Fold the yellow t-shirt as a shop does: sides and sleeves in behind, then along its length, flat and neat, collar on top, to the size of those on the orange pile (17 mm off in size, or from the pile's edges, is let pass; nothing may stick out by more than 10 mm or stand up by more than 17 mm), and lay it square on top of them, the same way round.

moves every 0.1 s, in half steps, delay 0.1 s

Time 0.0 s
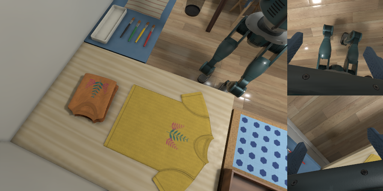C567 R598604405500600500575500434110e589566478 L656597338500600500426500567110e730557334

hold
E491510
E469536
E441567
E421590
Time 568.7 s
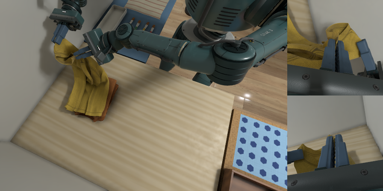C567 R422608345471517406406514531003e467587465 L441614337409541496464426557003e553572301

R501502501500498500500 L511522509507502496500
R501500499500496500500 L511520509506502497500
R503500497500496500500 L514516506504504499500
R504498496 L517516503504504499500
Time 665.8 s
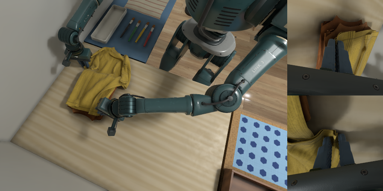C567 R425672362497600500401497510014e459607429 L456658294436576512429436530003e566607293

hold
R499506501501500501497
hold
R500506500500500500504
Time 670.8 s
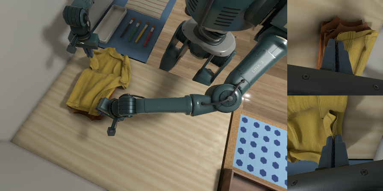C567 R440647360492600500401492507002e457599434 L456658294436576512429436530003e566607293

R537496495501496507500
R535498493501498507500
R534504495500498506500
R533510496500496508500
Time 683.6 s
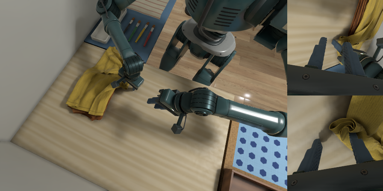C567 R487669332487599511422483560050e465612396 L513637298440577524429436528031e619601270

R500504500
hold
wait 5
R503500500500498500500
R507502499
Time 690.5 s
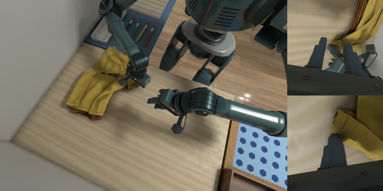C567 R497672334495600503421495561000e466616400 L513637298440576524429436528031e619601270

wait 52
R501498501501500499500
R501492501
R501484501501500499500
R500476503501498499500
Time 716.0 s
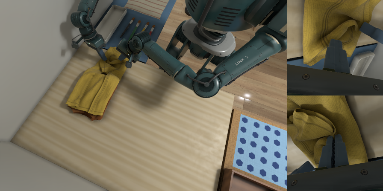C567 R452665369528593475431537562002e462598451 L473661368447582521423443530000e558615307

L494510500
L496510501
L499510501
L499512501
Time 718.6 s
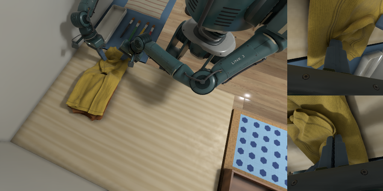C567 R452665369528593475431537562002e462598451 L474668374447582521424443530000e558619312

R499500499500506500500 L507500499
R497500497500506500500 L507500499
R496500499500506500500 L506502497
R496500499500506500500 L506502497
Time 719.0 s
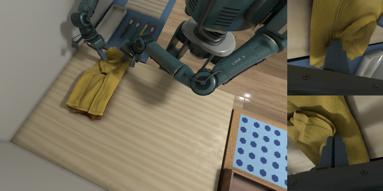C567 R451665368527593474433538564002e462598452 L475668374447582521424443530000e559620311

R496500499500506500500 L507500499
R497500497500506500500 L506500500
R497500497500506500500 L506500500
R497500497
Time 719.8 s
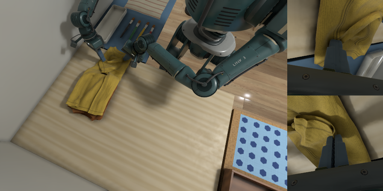C567 R450665368525593472437538568002e462598452 L477668374447582521424443530000e560620310

hold
R499504501500502500510
R499506501500502500512
R499504501
R496500501
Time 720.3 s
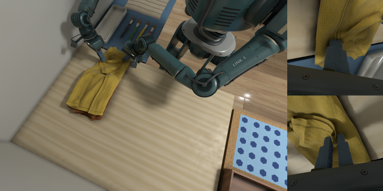C567 R450666368525593472438538569014e462599452 L477669374447582521424443530000e560620310

R494498506503500500500
R491494508504500501504
R489488511504498504500
R486480514506496506500
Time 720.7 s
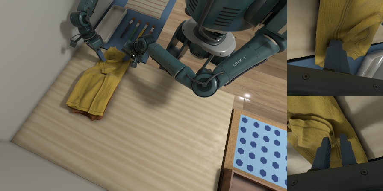C567 R449666369525593474438536569018e462598452 L477669374447582521424443530000e560620310

R487468515508490509500
R490460513508484509500
R494472508506488506500
R497490503
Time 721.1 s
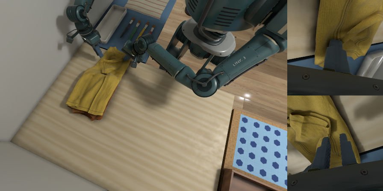C567 R446660371522595479432530567018e462596452 L477669374447582521424443530000e560620310

hold
hold
hold
R501494501501494501503 L500496500
R501486504501486504506 L500492500
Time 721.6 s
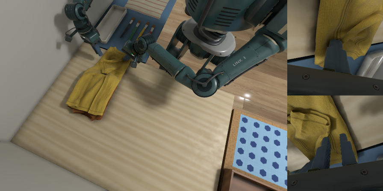C567 R446658372521596481429528565018e461595452 L477669374447582521424443530000e560620310

R501476504503478506500 L500488500
R503470506504472507504 L500486500
R504470507504470507500 L501486499
R503472508504470507500 L503486500
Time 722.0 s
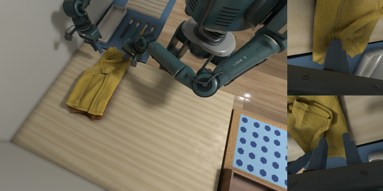C567 R447653373519597487418523552028e461595451 L477666374447582521424443530000e560619309

R503478508504470507500 L503486500
R504482507504468507505 L500486500500500500510
R504486507503468508500 L501488499500500497507
R503490508501468507500 L504488499500502497505
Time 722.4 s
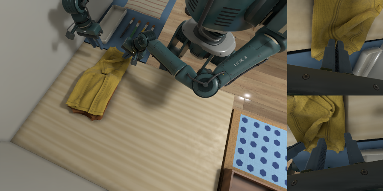C567 R447648375516599494407517533033e460593451 L478663374447582521424443530007e559618308

R504490510500470506500 L506488497500502497500
R506490509500470506504 L507490496499500496505
R506490509499468507500 L508490497
R506492509500468508500 L508490497497500497504
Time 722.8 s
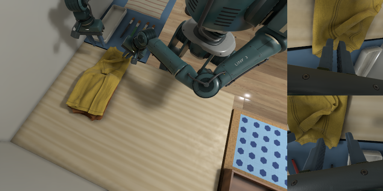C567 R448646377512599497401512510037e460592451 L479661373449584520422445531009e559616307

R507492510500470508500 L510490496
R507494510500470506504 L510490496499500496503
R504494510500470506500 L510490496
R506496509500468506503 L510490496499500496503
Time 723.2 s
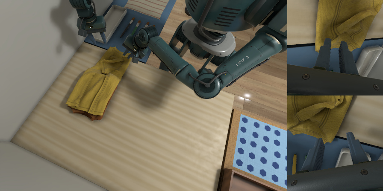C567 R450644379506600499401506487041e461591453 L481659372451585520421447532016e559615306

R507496510501468507500 L510490496
R507498510501470507500 L510490496500500497503
R506498509499470507500 L510492496499500496500
R507500507497468506504 L511492494497500494504
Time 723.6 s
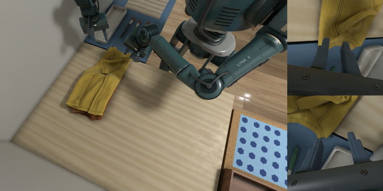C567 R451644381501600500406501465044e462590455 L483656371453586519420449532022e559614305

R507500507496468504500 L510490496497500494500
R507500507496470504500 L511490494497500494503
R508500506496470504500 L510492496497500494500
R508500506494468506503 L513492496499500493504
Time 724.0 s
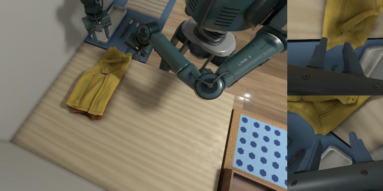C567 R452644382498600497416497447048e463588458 L485655371456588517418453533029e558612304

R508502506494468506500 L511492497499500493500
R507502507496470504500 L511492494497500494503
R507502504496470504500 L511492494497500494500
R508502506496470504503 L511492494497500494503
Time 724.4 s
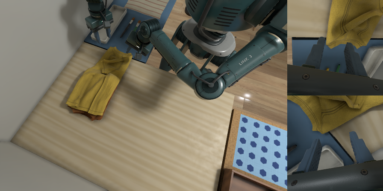C567 R454644384495600493432491427051e465586462 L488653370461591516416458534036e558610304

R508504506496472504500 L510492496497500494500
R507504504496478504500 L508494497497500494500
R504502501497484503500 L507496499499500496500
R503502503499488501500 L504498499
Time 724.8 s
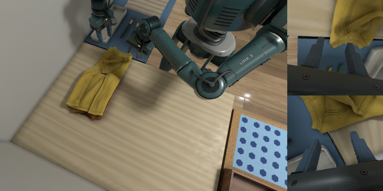C567 R456645385493599488448486416054e467584465 L490651369464592514414462535039e557609303

hold
L501500499
hold
hold
L497504503500498497500
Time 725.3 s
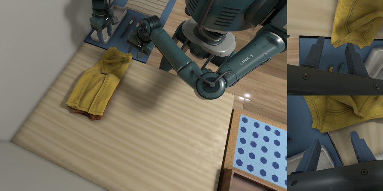C567 R456645385493599488451486414054e468583466 L491651368465593514414462535039e558608303

L491510506499496496500
L489516508497494494500
L486520508496492493500
L486524508497492492500
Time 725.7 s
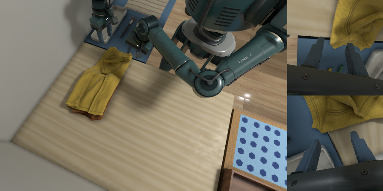C567 R456645385493599488451486414054e468583466 L489653369467594512412465533039e556609305

L486524508497492492500
L489524508499492493500
L490526507497492494500
L490526507497494494500
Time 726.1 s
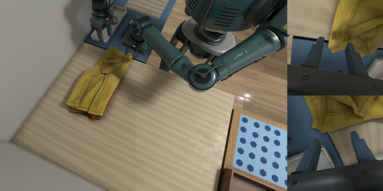C567 R456645385493599488451486414054e468583466 L487658371472596509408471528039e553609311

L490526507499494496500
L493524504500496497500
L494522503500496497500
L497516503
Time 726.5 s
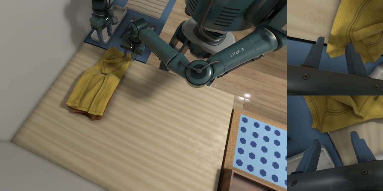C567 R456645385493599488451486414054e468583466 L485664373475597507406475524039e551611316

L499510501499498499500
hold
L500502500
hold
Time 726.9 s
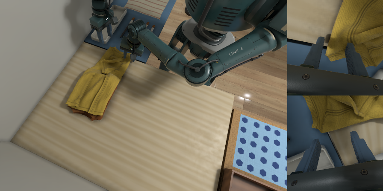C567 R456645385493599488451486414054e468583466 L484666373477597505406476523039e551611317

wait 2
L500502500
L500506500
L500508500
L500508500
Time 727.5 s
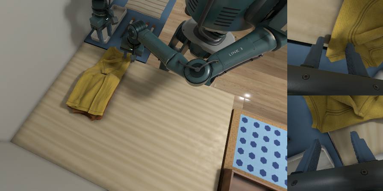C567 R456645385493599488451486414054e468583466 L484667373477597506406476523039e551612317

L500508500
L500510500
L500510500
L500508500
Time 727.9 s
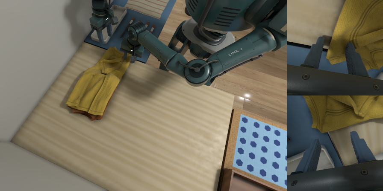C567 R456645385493599488451486414054e468583466 L484669373477597506406476523039e551612318

L500508500
L500508500
hold
L500500500
hold
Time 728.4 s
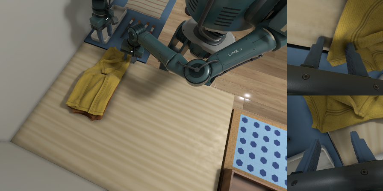C567 R456645385493599488451486414054e468583466 L484670373477597506406476523039e551613318

hold
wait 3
L501502499501500499495
L503504500500500497491
L504504499
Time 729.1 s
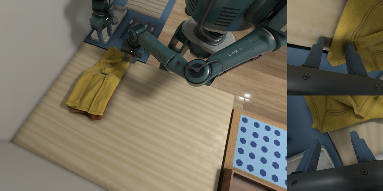C567 R456645385493599488451486414054e468583466 L484671373477597506405477523033e551613318

L504502499500500497496
L504502499499500496500
L504502499499500496496
L504502499
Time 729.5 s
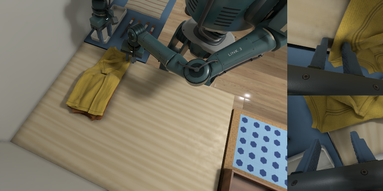C567 R456645385493599488451486414054e468583466 L485671373480598505405479523022e551613318

L504502499500500497496
L504502499499500496500
L503502500499500496496
hold
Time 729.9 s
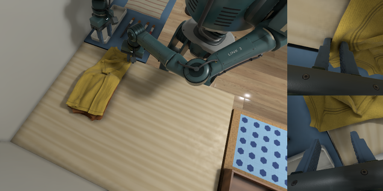C567 R456645385493599488451486414054e468583466 L486671372482598505404481523014e551613319

L500502500500500497500
L500502500500500497496
hold
hold
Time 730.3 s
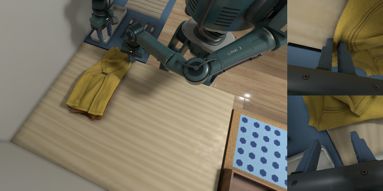C567 R456645385493599488451486414054e468583466 L486671372484599505404483523010e551612319

L501504499500500500495
L501504499500500500495
hold
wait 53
L500504500500500503500
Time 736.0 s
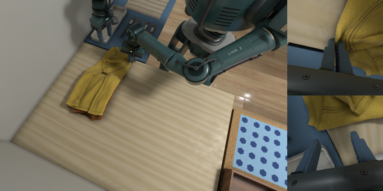C567 R456645385493599488451486414054e468583466 L486671372483598505404483523004e551612319

L500502500501500510500
L501500499504500516500
L500498500504502518500
L500498500506502520500
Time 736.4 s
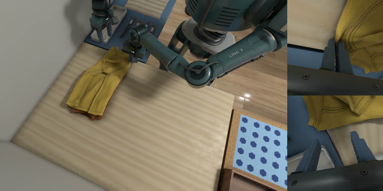C567 R456645385493599488451486414054e468583466 L486671372475597506406474523004e552613316

L499498501506502523500
L499498501506502523500
L499498501507502521500
L499498501507502521500
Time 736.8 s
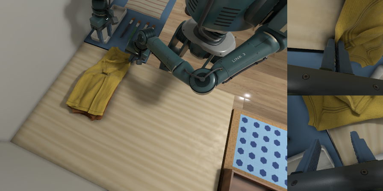C567 R456645385493599488451486414054e468583466 L486670372460591510412459523004e556615311

L499498501506500520500
L499496501504500518500
L497498500504502516500
L497500500503502511500
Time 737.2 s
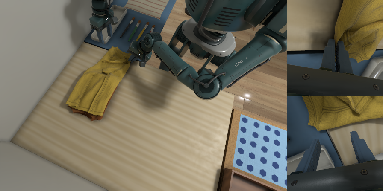C567 R456645385493599488451486414054e468583466 L485669373448584514419446522004e561618307

L499500501503500508500
hold
hold
hold
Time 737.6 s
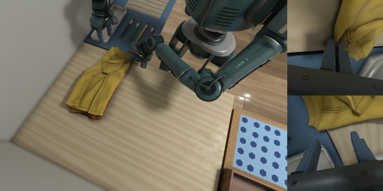C567 R456645385493599488451486414054e468583466 L485669373444581515422442521004e563620305

R501508501501498499500
R503518506500496497495
R506530509501496496500
R507536510501494496494
R507540510501494496500
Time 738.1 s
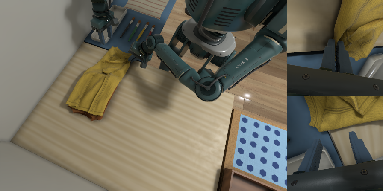C567 R456648386495599488453487413049e468583467 L485669373444581515422442521004e563620305

R504540510501494496500
R506540509501496496500
R506538506500496494497
R506534506500498494500
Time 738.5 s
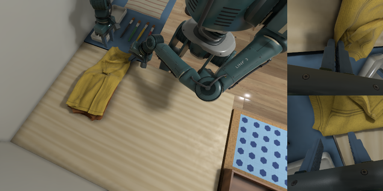C567 R458657388499599489456490411046e468585466 L485669373444581515421442521004e563620305

R503530506
R503522503500498497500
R501514501
R500508500
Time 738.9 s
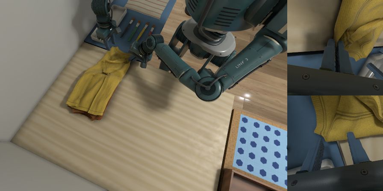C567 R459663389502599489457491410043e468586466 L485669373444581515422442521004e563620305

hold
hold
hold
R503500503501500499505
R506504506506500497500
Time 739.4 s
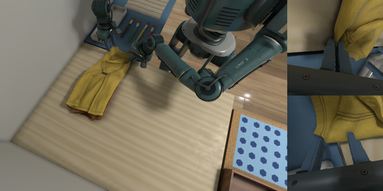C567 R459665389503599489457491410043e467586466 L485669373444581515422442521004e563620305

R507506507510500496509
R507508507513500496500
R507508510514498497500
R507508510514498497500
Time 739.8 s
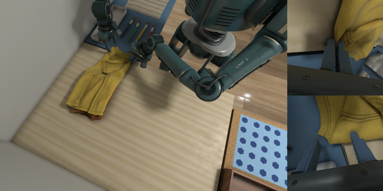C567 R460666390505600495457498410054e467588464 L485669373444581515421442521004e563620305

R506508506510498499500
R503510503
R503512503
R501512501
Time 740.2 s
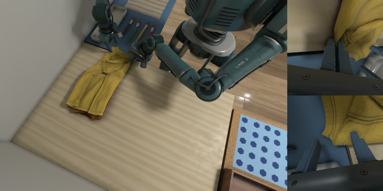C567 R461668392506600503458505409054e465591462 L485669373444581515421442521004e563620305

R501512501
R500508500
R497504500
R494502503
